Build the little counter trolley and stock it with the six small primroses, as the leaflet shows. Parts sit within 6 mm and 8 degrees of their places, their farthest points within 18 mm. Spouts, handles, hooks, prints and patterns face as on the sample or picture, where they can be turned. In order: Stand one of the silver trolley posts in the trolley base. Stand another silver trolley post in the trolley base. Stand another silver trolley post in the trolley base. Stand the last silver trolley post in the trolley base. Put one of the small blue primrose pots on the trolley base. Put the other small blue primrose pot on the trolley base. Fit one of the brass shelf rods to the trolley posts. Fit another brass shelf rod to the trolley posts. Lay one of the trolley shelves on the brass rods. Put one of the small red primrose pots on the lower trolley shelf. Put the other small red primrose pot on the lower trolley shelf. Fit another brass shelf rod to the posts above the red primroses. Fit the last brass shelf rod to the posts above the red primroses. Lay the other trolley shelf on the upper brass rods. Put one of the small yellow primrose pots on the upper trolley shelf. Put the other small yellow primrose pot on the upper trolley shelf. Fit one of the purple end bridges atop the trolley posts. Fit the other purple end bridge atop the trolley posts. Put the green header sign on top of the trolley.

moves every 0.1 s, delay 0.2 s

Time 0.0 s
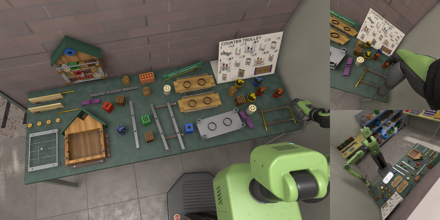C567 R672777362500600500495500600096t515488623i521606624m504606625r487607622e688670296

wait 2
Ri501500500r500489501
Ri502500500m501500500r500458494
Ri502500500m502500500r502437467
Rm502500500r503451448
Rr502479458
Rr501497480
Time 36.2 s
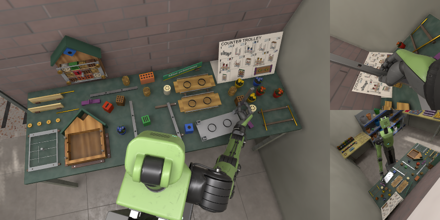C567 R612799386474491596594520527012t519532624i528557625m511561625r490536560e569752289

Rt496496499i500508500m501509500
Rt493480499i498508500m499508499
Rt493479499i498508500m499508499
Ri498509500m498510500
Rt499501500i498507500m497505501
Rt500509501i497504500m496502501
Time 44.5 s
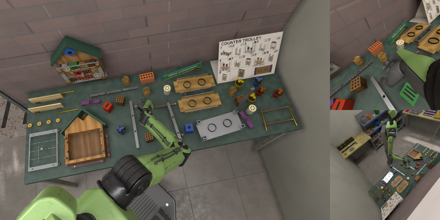C567 R463815390441574533568524569027t515527624i523569625m506568625r490540566e516746302

R533507488493509486500t500499500
R534506488493509486500
R534506488493509486500
R534506487493508486500
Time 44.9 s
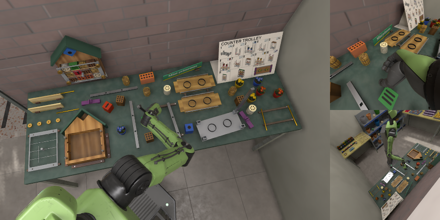C567 R479819385461587530580516558029t515525624i523569626m506569625r490540566e519744302

R534505486493508486500
R534503485493509486500
R534503484493509486500
R534502484493509486500
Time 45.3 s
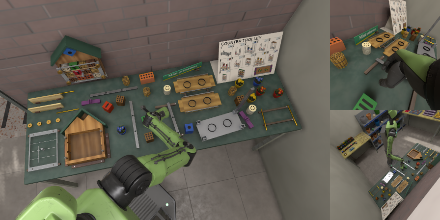C567 R494821378483596524589504546029t515525624i523569626m506569625r490540566e521743302

R533501484493508487500
R530501484493508488500
R526500486494507489500
R520499489495505492500
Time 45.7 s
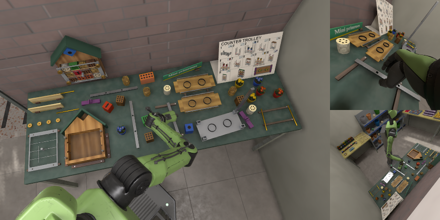C567 R509822371504599514593491535029t515525624i523569626m506569625r490540566e522743301

R514499492496503494500
R508499495498502496500
R503499498
hold
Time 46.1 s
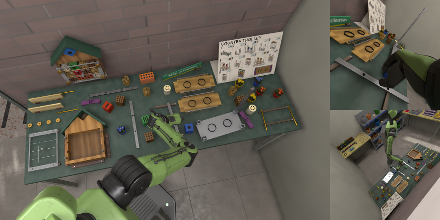C567 R516822367513599507594485530029t515525624i523569626m506569625r490540566e522743301

R500500500500500500500
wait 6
R499500500
hold
hold
hold
R500505500499500501500
R500511500
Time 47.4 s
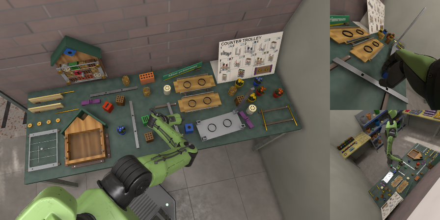C567 R516822367514599507594485530029t515525624i523569626m506569625r490540566e522743301

R501519501498501503500
R501525501498501503500
R501524501498501503500
R501520500498501503500
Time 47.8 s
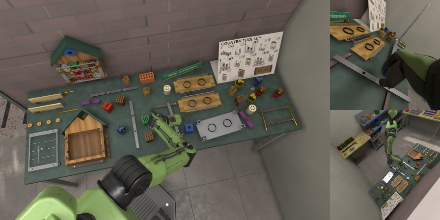C567 R516828367511599505595488529029t515525624i523569626m506569625r490540566e517745301

R501516500499500502500
R500513500499500502500
R500511500499500502500
R500508500
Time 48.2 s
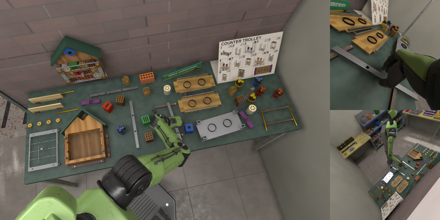C567 R516836367507600502595493529029t515525624i523569626m506569625r490540566e513748302

R500504500
hold
hold
Rt500504500i500495500m500496500
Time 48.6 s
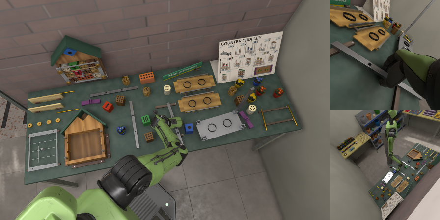C567 R516839367505600501596495529029t515525624i523569626m506569625r490540566e511749303

Rt500505500i500494500m500495500
Rt500505500i500494500m500495500
Rt500505500i500494500m500495500
Rt500504500i500494500m500495500
R500500500t500504500i500498500m500495500
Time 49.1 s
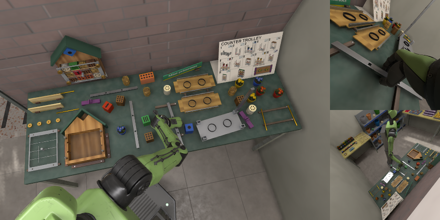C567 R516839367505600502596495529019t515530624i523563626m506564625r490540566e511749303

Rt500501499i500497499m500499499
Rt501516495i499491497m500494497r500500499
Rt503531487i497484494m499487493r500500497
Rt505540480i496479491m499482490
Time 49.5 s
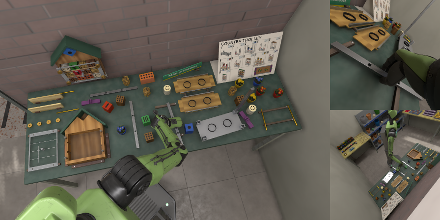C567 R516839367505600502596495529014t515531624i524560626m506560625r490540566e511749303

Rt505538481r500500497
Ri497479491m498482491r500500497
hold
Rr500500497
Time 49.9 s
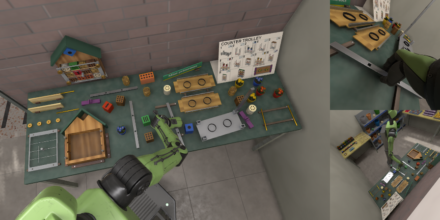C567 R516839367505600502596495529012t515533624i523559626m508560625r490540562e511749303

hold
Rr500496500
hold
hold
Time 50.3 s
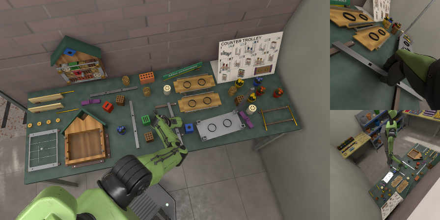C567 R516839367505600502596495529012t515533624i522560626m505560625r490539559e511749303

hold
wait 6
R500496500
R500492500501500499500
R500487500501500498500
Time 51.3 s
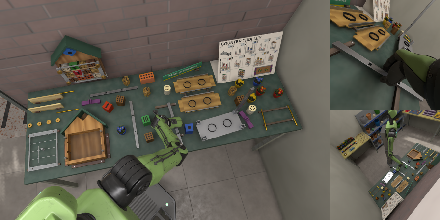C567 R516839367505600502596494529012t515533624i522560626m505560625r490536560e512748302

R499483500501500497500
R499479499502500497500
R499477499502499497500
R499476500502499497500
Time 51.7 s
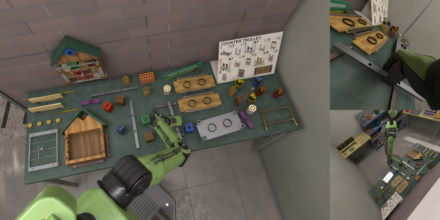C567 R516832367509600504595490529012t515533624i522560626m505560625r490536560e516746302

R499478499502499497500
R499484499
R499490500501500499500
R499495500
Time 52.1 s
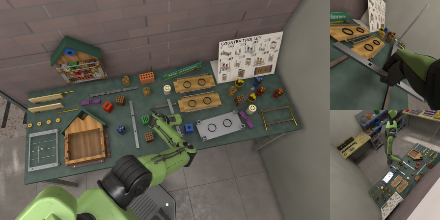C567 R516823367513599507594485530012t515533624i522560626m505560625r490536560e521743301

hold
hold
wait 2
R496499502500498501500
R491498504500496502500
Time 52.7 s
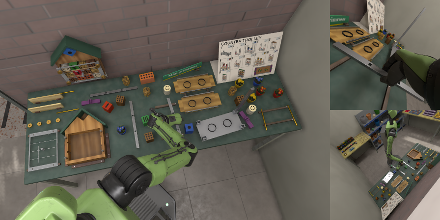C567 R516822367514599507594485530012t515533624i522560626m505560625r490536560e522743301

R482495508501493504500
R473493511502490507500
R465491513503487509500
R460490513504485510500
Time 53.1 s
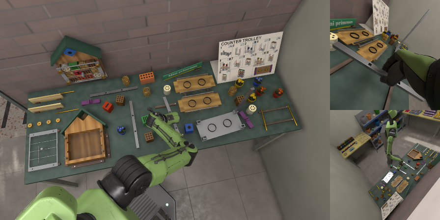C567 R509820370507599510592490539012t515533624i522560626m505560625r490536560e522742302

R458488512504485510500
R458487510504485510500
R457486508505486511500
R456486505505486511500
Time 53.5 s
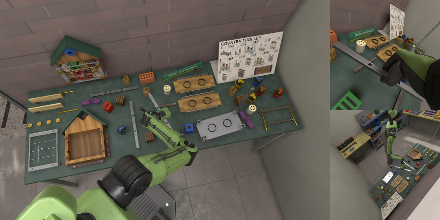C567 R491815376490598516582499558012t515533624i522560626m505560625r490536560e522742302

R456484503505486511500
R456483501506486512500
R457482499506487512500
R458481497505488512500
